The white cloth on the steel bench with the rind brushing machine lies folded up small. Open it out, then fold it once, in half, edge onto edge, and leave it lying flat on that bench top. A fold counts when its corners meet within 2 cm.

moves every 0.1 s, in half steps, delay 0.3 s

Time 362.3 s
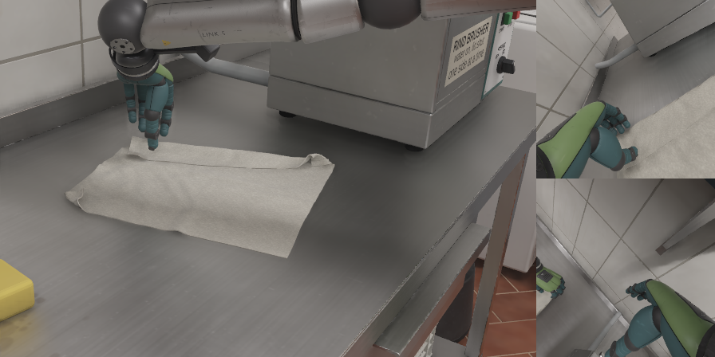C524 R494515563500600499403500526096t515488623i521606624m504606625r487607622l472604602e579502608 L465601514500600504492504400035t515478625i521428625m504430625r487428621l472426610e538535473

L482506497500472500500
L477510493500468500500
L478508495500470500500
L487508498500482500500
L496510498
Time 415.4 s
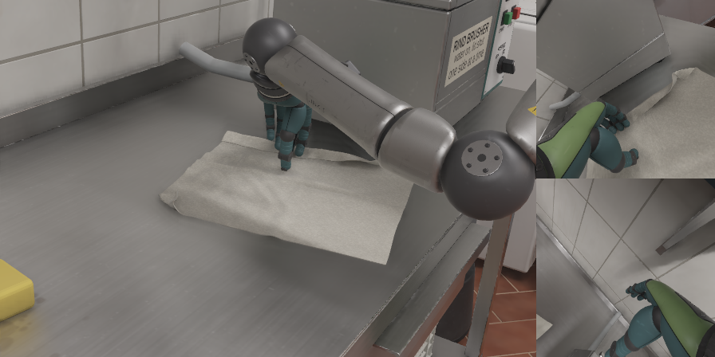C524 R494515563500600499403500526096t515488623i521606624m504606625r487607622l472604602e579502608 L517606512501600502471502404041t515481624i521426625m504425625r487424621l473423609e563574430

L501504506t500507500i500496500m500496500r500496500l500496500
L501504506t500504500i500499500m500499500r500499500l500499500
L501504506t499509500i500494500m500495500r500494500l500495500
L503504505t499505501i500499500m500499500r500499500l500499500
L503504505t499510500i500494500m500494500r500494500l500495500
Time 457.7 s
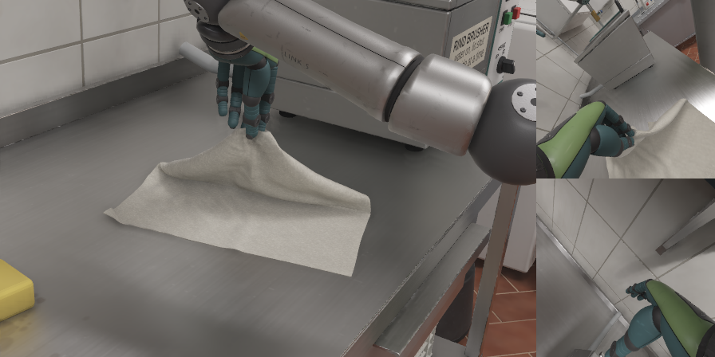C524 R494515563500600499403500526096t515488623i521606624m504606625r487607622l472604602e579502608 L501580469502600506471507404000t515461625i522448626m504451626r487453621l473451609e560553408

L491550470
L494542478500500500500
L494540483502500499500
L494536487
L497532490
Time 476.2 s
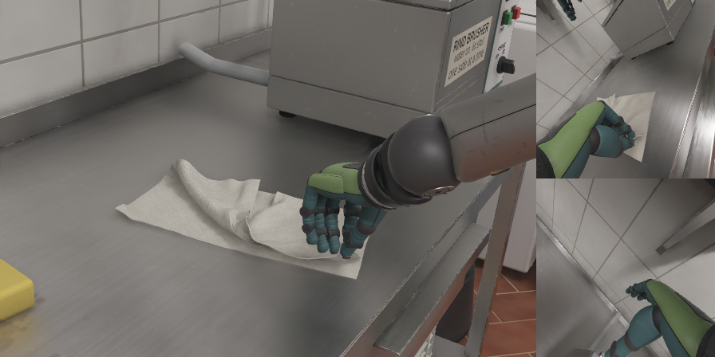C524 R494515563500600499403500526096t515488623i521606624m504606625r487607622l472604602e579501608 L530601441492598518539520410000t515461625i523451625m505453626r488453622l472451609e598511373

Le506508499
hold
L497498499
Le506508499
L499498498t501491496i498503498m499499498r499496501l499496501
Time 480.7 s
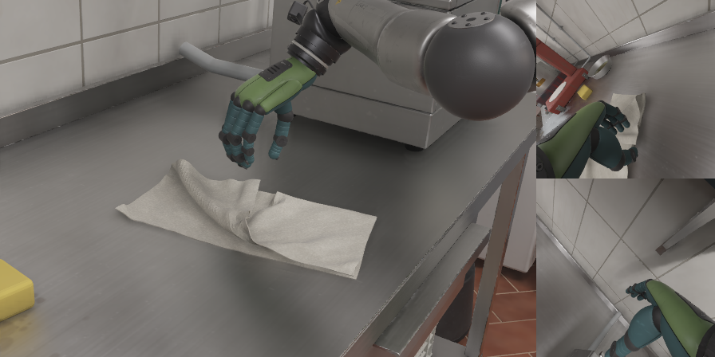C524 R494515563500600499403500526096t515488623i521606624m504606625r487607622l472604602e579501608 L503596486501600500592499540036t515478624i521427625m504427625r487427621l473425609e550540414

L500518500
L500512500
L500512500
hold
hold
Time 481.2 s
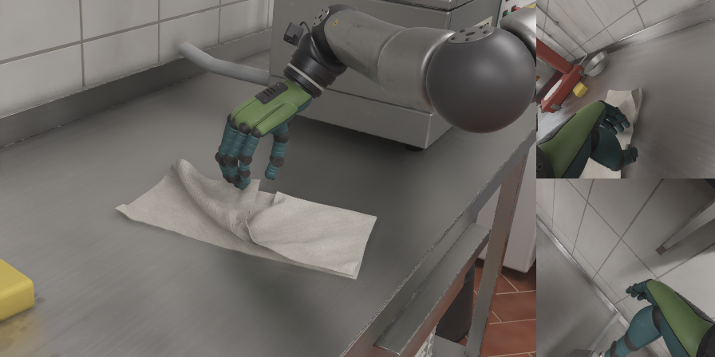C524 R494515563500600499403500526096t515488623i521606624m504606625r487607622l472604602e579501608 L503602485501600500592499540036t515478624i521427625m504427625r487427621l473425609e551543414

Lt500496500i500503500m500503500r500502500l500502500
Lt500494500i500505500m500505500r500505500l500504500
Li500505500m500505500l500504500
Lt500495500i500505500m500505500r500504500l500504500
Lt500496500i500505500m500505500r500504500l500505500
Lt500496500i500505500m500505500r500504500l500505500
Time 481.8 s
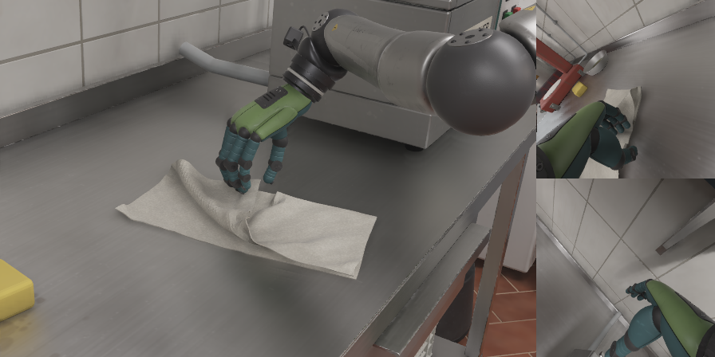C524 R494515563500600499403500526096t515488623i521606624m504606625r487607622l472604602e579501608 L503603485501600500592499540030t515475624i521430625m504430625r487429621l473427609e551544414

Lt500496500i500505500m500506500r500504500l500505500
Lt500496500i500505500m500506500r500504500l500505500
Lt500496500i500505500m500506500r500504500l500505500
Lt500495500i500506500m500506500r500504500l500506500
Lt499495500i500506500m500506500r500504500l500506500
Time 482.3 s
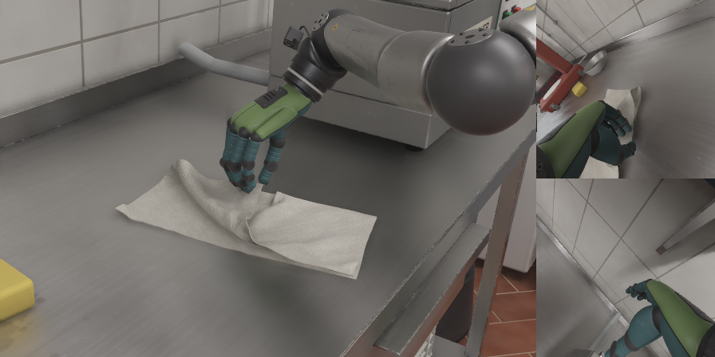C524 R494515563500600499403500526096t515488623i521606624m504606625r487607622l472604602e579501608 L503603485501600500592499540016t515469624i521438625m504438626r488436621l473435609e551544414

Lt499495500i500506500m500506500r500505500l500506500
Lt500495500i500506500m500506500r500505500l500506500
Lt500495500i500506499m500506500r500505500l500506500
Lt500494499i500506498r500505500l500506500
Lt500493499r500505500
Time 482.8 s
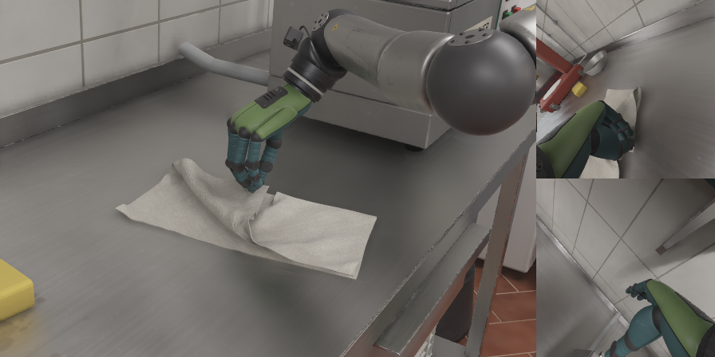C524 R494515563500600499403500526096t515488623i521606624m504606625r487607622l472604602e579501608 L503603485501600500592499540000t515462625i521446626m504448626r487443621l472444610e551544414

Lt500494499i500502499m501502499r500506500
Lt501493497i500505498m501503498
Lt501489495i499508497m501504497
Lt501487495i499509497
Lm500504498
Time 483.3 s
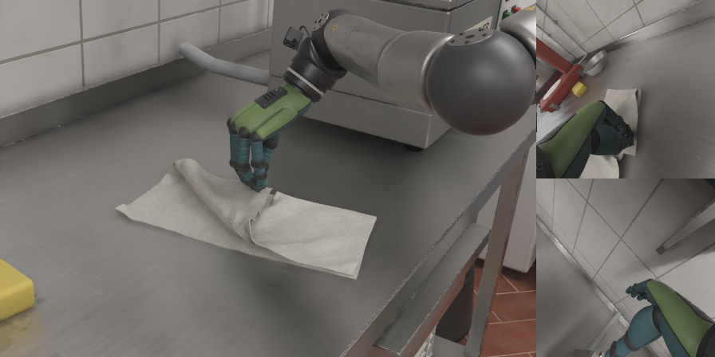C524 R494515563500600499403500526096t515488623i521606624m504606625r487607622l472604602e579501608 L503603485501600500592499540000t514459625i521449626m504452627r487451622l472451610e551544414

hold
hold
hold
hold
hold
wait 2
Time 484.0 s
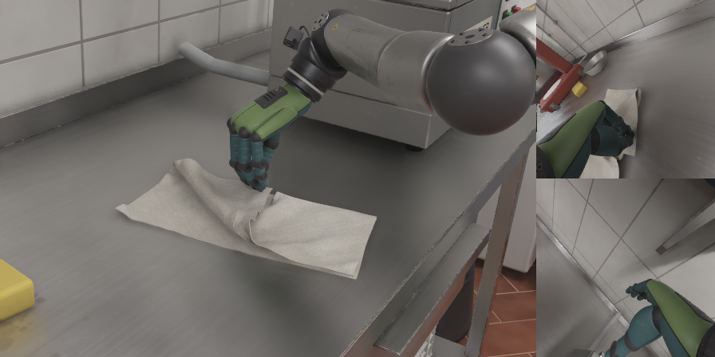C524 R494515563500600499403500526096t515488623i521606624m504606625r487607622l472604602e579501608 L503603485501600500592499540000t514458625i522450625m504453626r487453622l472451610e551544414

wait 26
L500498500
L496490498
L491480494
L489474493
L491476494
L493484497
Lt501500500i499499500m500497500r500496500l500496500
hold
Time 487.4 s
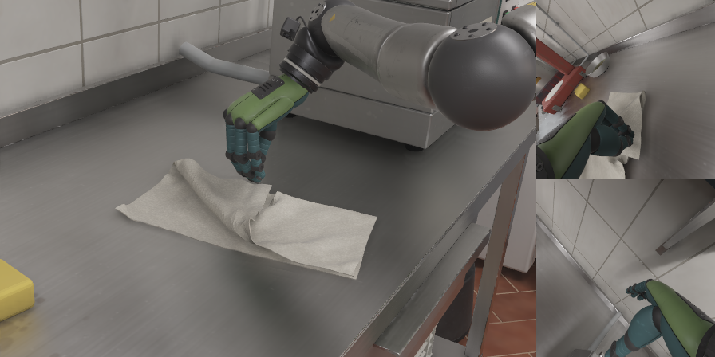C524 R494515563500600499403500526096t515488623i521606624m504606625r487607622l472604602e579501608 L501599484501600500592499540000t514458625i522450625m504453626r487453622l472451610e551543414

Li500499500
Lt500497499
Li500499500
Li500499500
Lt501497499
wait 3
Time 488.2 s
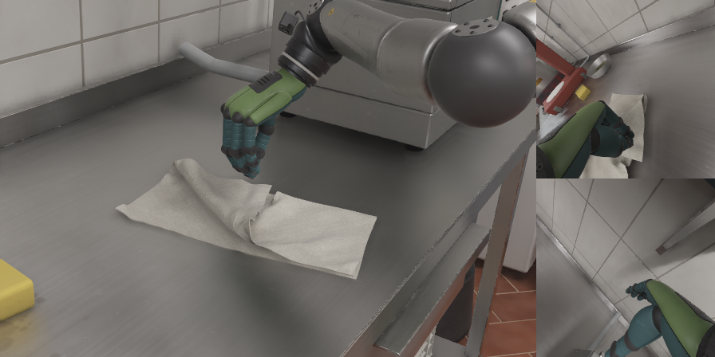C524 R494515563500600499403500526096t515488623i521606624m504606625r487607622l472604602e579501608 L500598484501600500592499540000t514460625i522451625m504450626r487449622l472448610e551542413

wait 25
Li501498500
hold
Lt500498499
hold
hold
Lt501496499i500498500m501500499
hold
hold
Lt501495499i500499500
hold
Lt501496499
Li500498500
hold
hold
hold
hold
hold
hold
hold
hold
Lt501497498
Li501498500
Lt501496498
Lt501495499i500499500m500501500
L503500501496506500500t501496499i501495501m499500500r500499500l500498500
L507502503488516500500t500504500i501490502m499493501r500492501l500494500e495490503
L509504506484524500500t500513500i502483501m500487500r500489500l500487500
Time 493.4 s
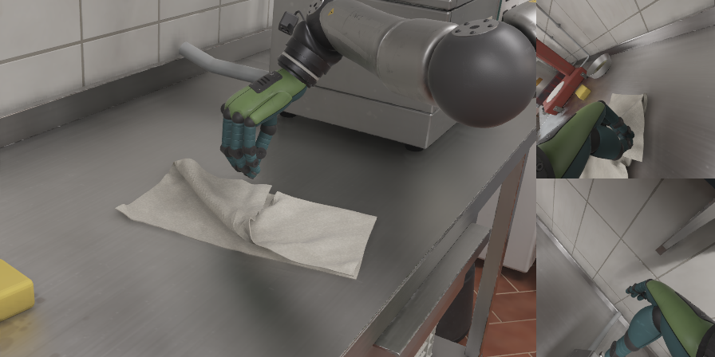C524 R494515563500600499403500526096t515488623i521606624m504606625r487607622l472604602e579501608 L500598484501600500592499540000t514460624i522451625m504450625r487449622l472448610e551542413

L509504506484528500500t500517500i502482500m500484500r500487500l500485500
L510504505484528500500t500512500i499485500r500492499
L509502504482526501500i498493499m500494500r500493500l501494499
L510504505482528501500t501501500
L510504505482528501500r500497500l500499500
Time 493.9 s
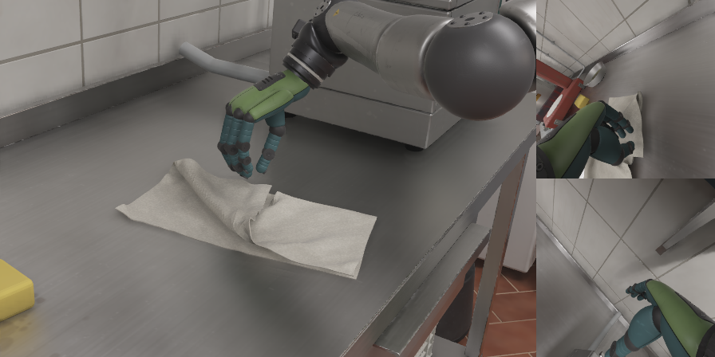C524 R494515563500600499403500526096t515488623i521606624m504606625r487607622l472604602e579501608 L502599484500599490597503525018t514471624i523437627m504438625r487439622l472435610e550540414

L510504505482528501500
L510504505484526500500i500501500
L512504504484526500500t501499500
L512504504482526501500e495488503
L509508504485522502500
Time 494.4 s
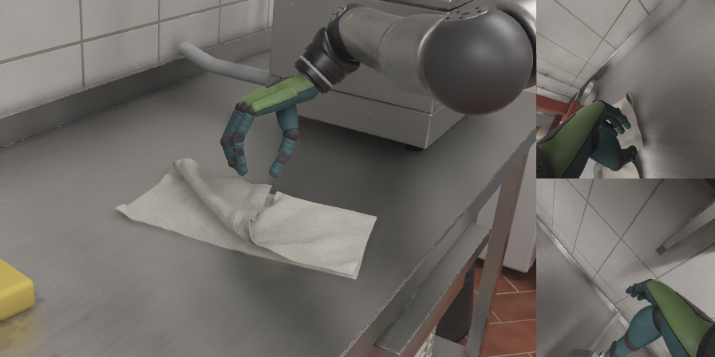C524 R494515563500600499403500526096t515488623i521606624m504606625r487607622l472604602e579501608 L504599485494596474600506499030t514476624i521430626m504432625r487431621l472429609e550539415

L504510502493512500500
L500514500
L500516500
L500518500
L500516500
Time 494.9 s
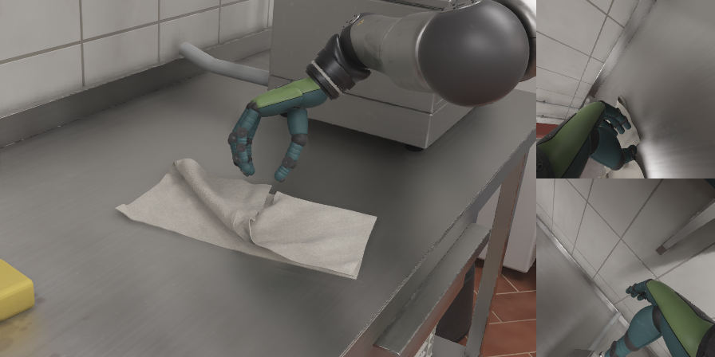C524 R494515563500600499403500526096t515488623i521606624m504606625r487607622l472604602e579501608 L507601486488592464597505478028t515475624i521431626m504432625r487431621l472429609e549538415

L500512500
hold
Lt500497500i500503500m500503500r500503500l500503500
L497500502m500501500r500506500l500506500
L494500501t500500501m500501500r500501500l500502500
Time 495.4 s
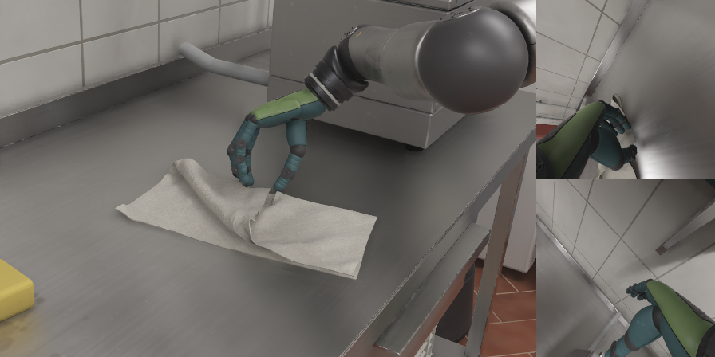C524 R494515563500600499403500526096t515488623i521606624m504606625r487607622l472604602e579501608 L507605486488592464597504478028t515475624i521431626m504432625r487431621l472429609e549540416

L492500502t500497501i500504500m500504500r500503500l500502500
L494500501t500496500i500506500m500505500r500504500l500504500
L494500501t500494500m500505500
L494500501t500494500i500506500m500505500r500505500l500506500
L494500501m500505500r500504500
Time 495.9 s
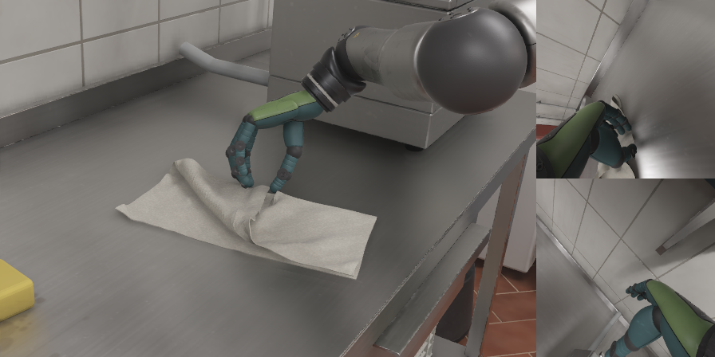C524 R494515563500600499403500526096t515488623i521606624m504606625r487607622l472604602e579501608 L506605486488592464597504478023t515473625i521435626m504434625r487435621l472433609e549540416

L494500501t500495500i500506500m500505500r500505500l501506500
L496500500t499495500i500506500m500505500r500505500l501506500
L496498500t499494500i500507500m500505500r500505500l500506500
Lt500494500i500507499m500505500r500505500l500506500
Lt500493499i500506498m500505500r500505500l500506500
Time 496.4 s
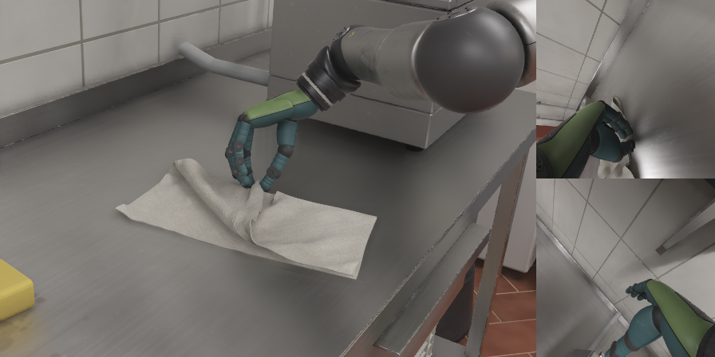C524 R494515563500600499403500526096t515488623i521606624m504606625r487607622l472604602e579501608 L504605486488592464597504478007t516465625i521444626m504443625r487442622l472441609e548540417

Lt500492499m500505500r500505500
L499496498t501495498m500501499r500504500
L495484496t501490497i499507498m500502499
L492474495t502485495i498509497m501503498
L492472495t502484494i498510496m501504498
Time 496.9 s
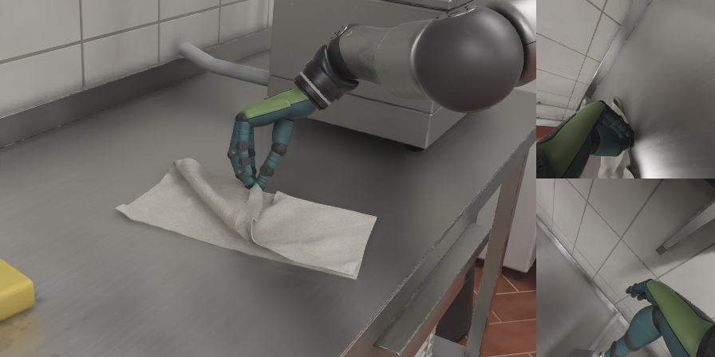C524 R494515563500600499403500526096t515488623i521606624m504606625r487607622l472604602e579501608 L503605486488592464597504478000t514461626i522448626m504449626r487450622l472451610e548540417

L495478496
hold
hold
Lt502484495
hold
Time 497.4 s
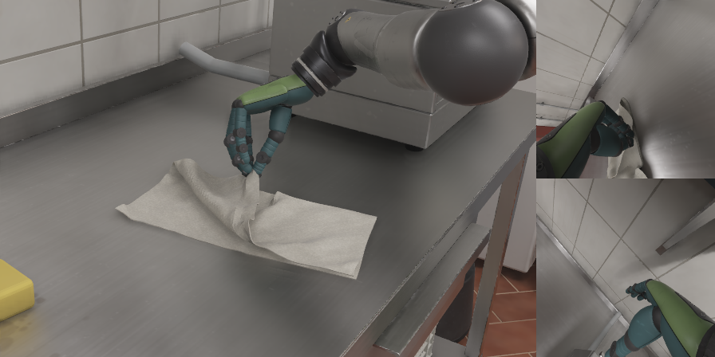C524 R494515563500600499403500526096t515488623i521606624m504606625r487607622l472604602e579501608 L502600485488593464597504478000t514461625i521449626m504449626r487453622l472451610e549537415

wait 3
L487488494503492498500
L473476486508486498500
L460468477513478494500e501478490
L452464471515474493500
L445466468517472494500
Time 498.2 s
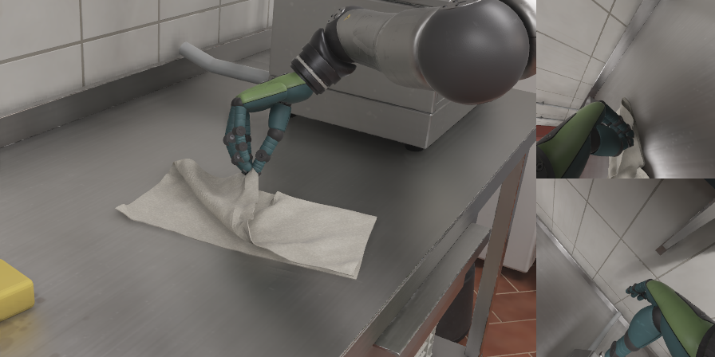C524 R494515563500600499403500526096t515488623i521606624m504606625r487607622l472604602e579501608 L501599485489593465598504480000t514460625i521449626m504449626r487453622l472451610e548537415

L443472467517472494500
L440482462517472494500
L441494463515472493500
L442504462515472493500
L442512462517472494500
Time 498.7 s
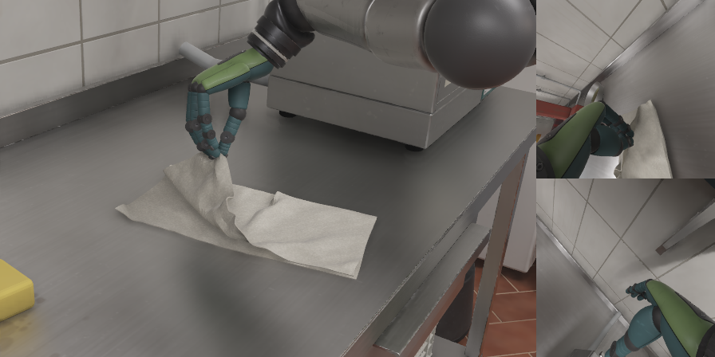C524 R494515563500600499403500526096t515488623i521606624m504606625r487607622l472604602e579501608 L488590477501597477600500504000t514460625i521449626m504449626r487453622l472451610e549533413

L444524466517472494500
L451532469515474493500e493508519
L461534474511476496500e491508517
L469534479512480497500e495512515
L479532489510484497500
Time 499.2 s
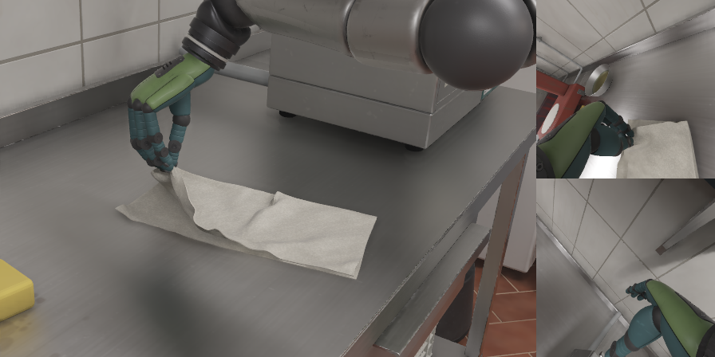C524 R494515563500600500403500526096t515488623i521606624m504606625r487607622l472604602e579501608 L473592468512599494595490529000t514460625i521449626m504449626r487453622l472451610e548534415

L487528489508486498500
L492516495504492500500
hold
hold
hold
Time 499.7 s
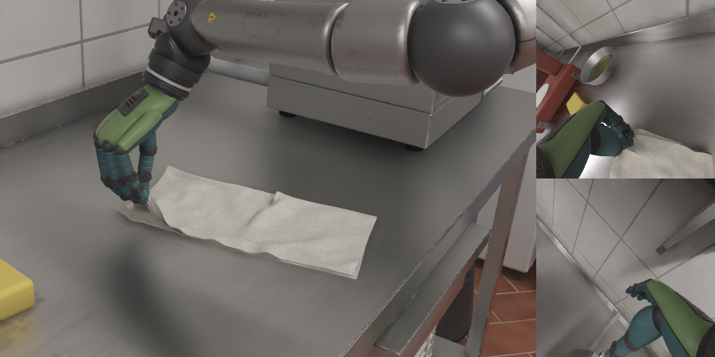C524 R494515563500600499403500526096t515488623i521606624m504606625r487607622l472604602e579501608 L466601464516599507588483544000t514460625i521449626m504449626r487453622l472451610e546537419

hold
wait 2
L498500504
L495502508
L492502510
L494500509t502485495l500499500
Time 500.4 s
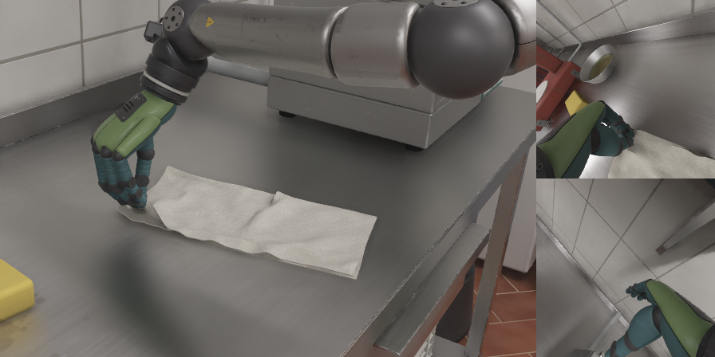C524 R494515563500600499403500526096t515488623i521606624m504606625r487607622l472604602e579501608 L465601463515599508587483545000t514460625i521449626m504449626r487453622l472451610e546537419

L495498508t502493497i500503499m500498499r500494501l499495500
L497498502t501507499i500487502m500488500r499486501l498484501
L496496500t501516499i500482500m500481500r500479500l499479500
Lt501519500i499482499l501484500
L497496499t500512500m500491500l501492499
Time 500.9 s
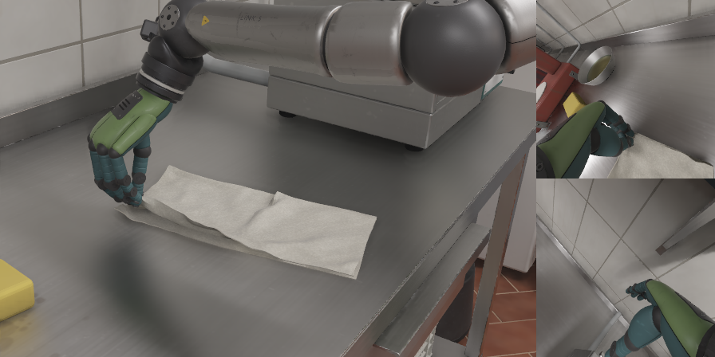C524 R494515563500600499403500526096t515488623i521606624m504606625r487607622l472604602e579501608 L464602466515599508587483545000t514460625i522448626m504447625r487449622l472448610e545538422

L497494499i500496499r500495500l501495499
L496482500499504503500
L497470502498510504500
L500462500497514507500
L507462503496520509500
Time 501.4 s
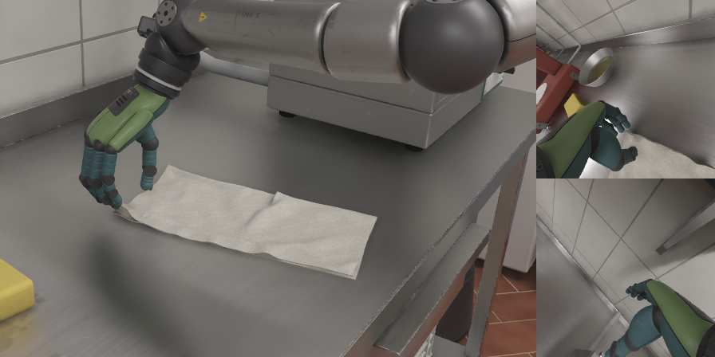C524 R494515563500600499403500526096t515488623i521606624m504606625r487607622l472604602e579501608 L463600466515599508588483545034t515477624i521429625m504429625r487429622l472428609e545537422

L527464510497524511500
L548470518498526513500
L565478522497524511500e527486448
L571488525496522509500
L560494522497516507500
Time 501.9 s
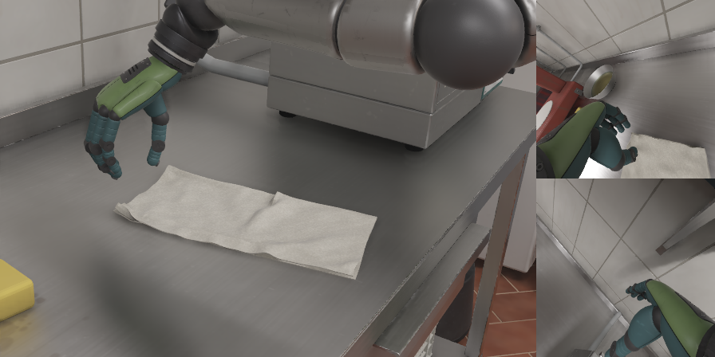C524 R494515563500600499403500526096t515488623i521606624m504606625r487607622l472604602e579501608 L466590467508600503595492529034t515478624i521429625m504429625r487428622l472426609e547534416

L542500515499510503500
L520500506501504502500
hold
L500500500
hold
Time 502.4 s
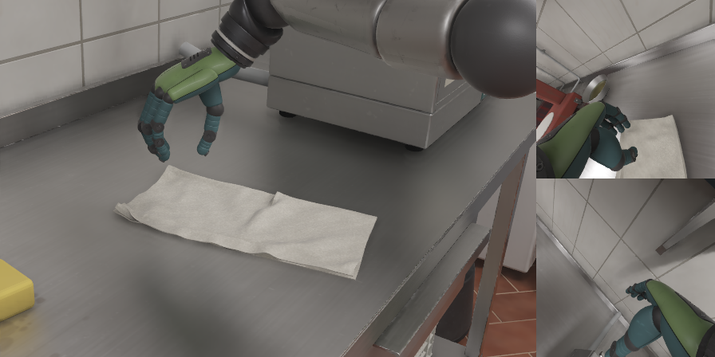C524 R494515563500600499403500526096t515488623i521606624m504606625r487607622l472604602e579501608 L480588472501600500599499515034t515478624i521429625m504429625r487428622l472426609e553532406

L503500501t500503500i500497500m500497500r501497499l500497500
L518500503500506500500t500508500i500492500m500491500r501492499l501493500
L541502506500512500500t500513500i500487500m500486500r500487500l500487500
L565506510500518500500t500511500r500489500l501491500
L585512514500526500500
L591520515500532500500l500498500
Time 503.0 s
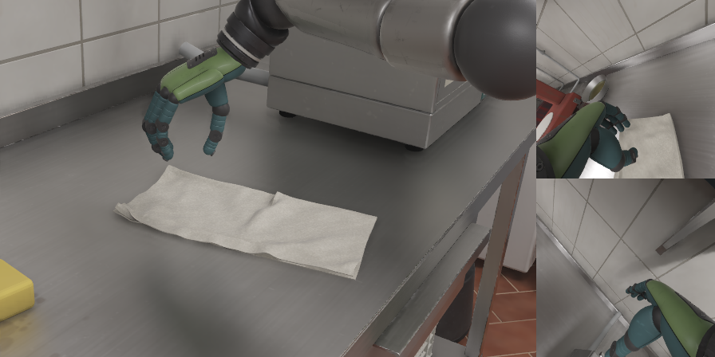C524 R494515563500600499403500526096t515488623i521606624m504606625r487607622l472604602e579501608 L482588472501600500599499513041t515481624i521425625m504425626r488425621l472423609e554532405

L585528514500534500500e532494464
L567536511500536500500
L549540508500534500500
L528538504500526500500
L510532501500518500500
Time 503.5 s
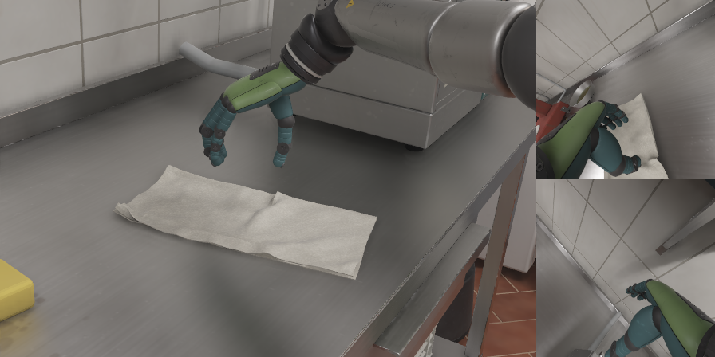C524 R494515563500600499403500526096t515488623i521606624m504606625r487607622l472604602e579501608 L503592476500600499599500489062t515492624i521415625m504414625r488414621l473412609e562532396

L500528500
L500526500
L500524500
L500522500
L500514500
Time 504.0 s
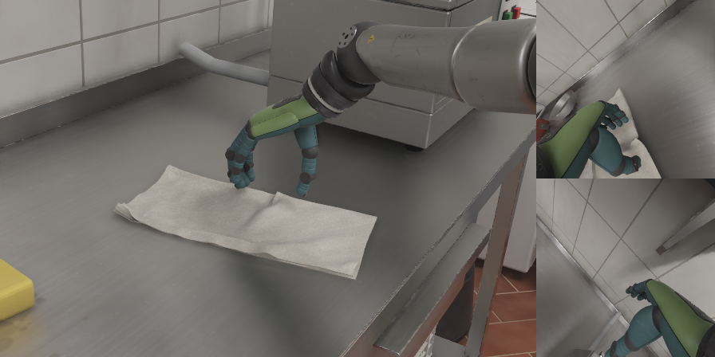C524 R494515563500600499403500526096t515488623i521606624m504606625r487607622l472604602e579501608 L510602477500600499595500468062t515492624i521415625m504414625r488414621l473412609e566533393

Lt500502500i500497500m500498500r500498500l500498500
L500500500t500503500i500496500m500497500r500497500l501500500
Lt500503500i500497500m500497500l500499500
Lt500503500m500497500l500498500
Lt500503500i500498500m500496500r500498500l500497499
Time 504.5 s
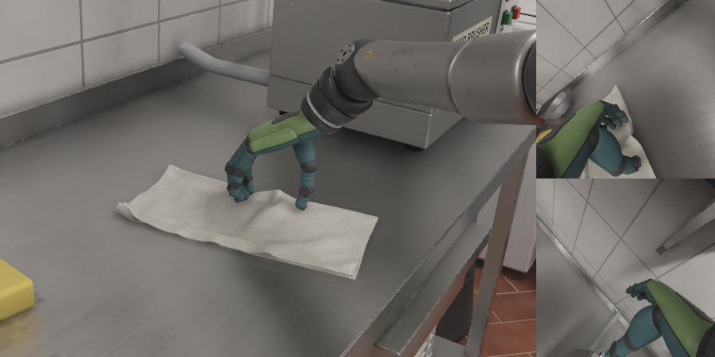C524 R494515563500600499403500526096t515488623i521606624m504606625r487607622l472604602e579501608 L510606477500600499595500468063t515492624i521414625m504414625r488413621l472411609e566535393

Lt500503500i500497500m500495500r500497500l500497499
hold
hold
Lt500503500i500497500m499496500r500497500l500497499
Lt500503500i500497500m500497500r500497500l500497499
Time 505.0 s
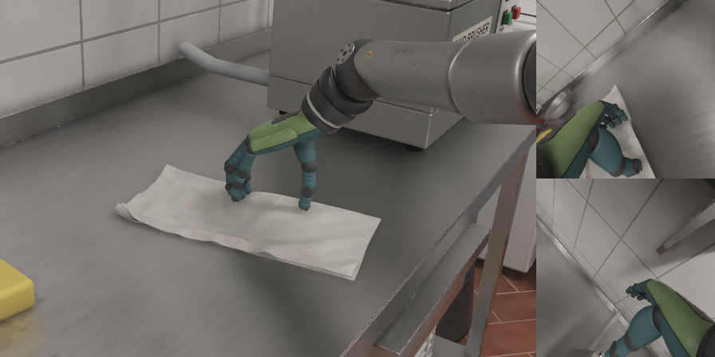C524 R494515563500600499403500526096t515488623i521606624m504606625r487607622l472604602e579501608 L510606477500600499595500468072t515497624i521410625m504409625r488410621l473410609e566535393

hold
Lm500501500
Lm500501500
hold
L500498500
L500482500
L500464500500502500500
L499450498500510500500
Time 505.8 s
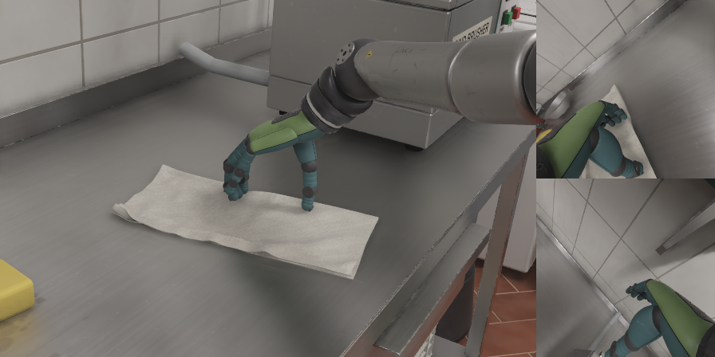C524 R494515563500600499403500526096t515488623i521606624m504606625r487607622l472604602e579501608 L510606477500600499595500468080t515500624i521407625m504405625r488406621l472404607e566535393

L499442494500520500500
L496436486500530500500
L494434478499534498500
L494442475499530498500
L495456477500524500500
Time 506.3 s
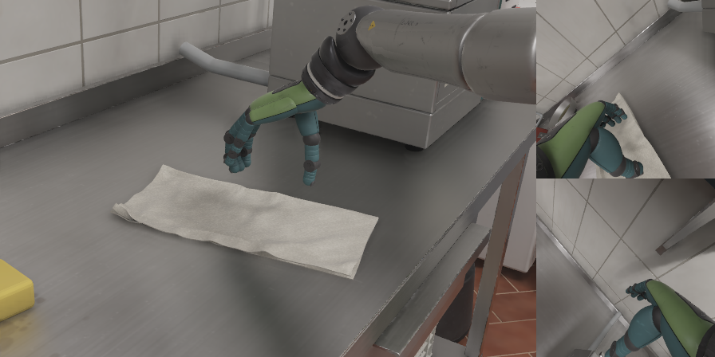C524 R494515563500600499403500526096t515488623i521606624m504606625r487607622l472604602e579501608 L510594476500600499591500458080t515500624i521406625m504405625r488406621l472404607e567531391

L497478488500514500500
L498492497
hold
hold
hold
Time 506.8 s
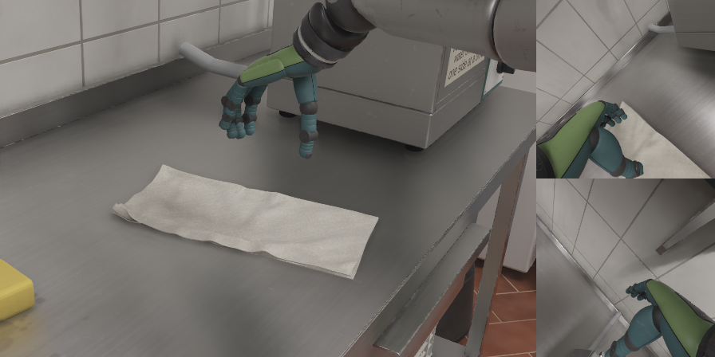C524 R494515563500600499403500526096t515488623i521606624m504606625r487607622l472604602e579501608 L509583471500600499580499440080t515500624i521406625m504405625r488406621l472404607e572524386

hold
L500502500
hold
L500502500
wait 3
L491496489500504500500t500505500i500494500m500495500r500495500l500496498
L480492475500510500500
L465486458500518500500r500496500
L455480445500524500500
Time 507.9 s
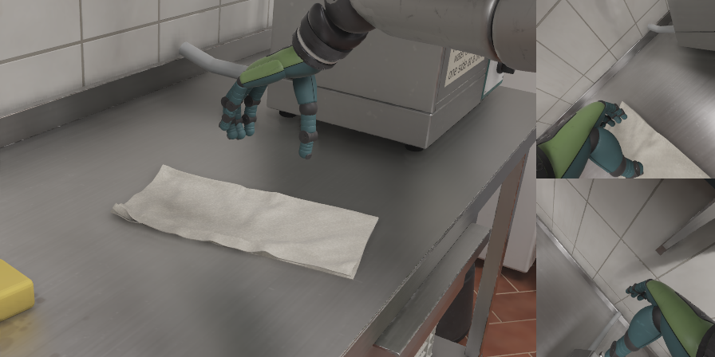C524 R494515563500600499403500526096t515488623i521606624m504606625r487607622l472604602e579501608 L509583471500600499580499440080t515500624i521406625m504405625r488406621l472404607e572524386

L450478437500526500500
L446476434500528500500
L448478438500528500500e493492504
L452482445501524502500e488494507
L465486458501518502500
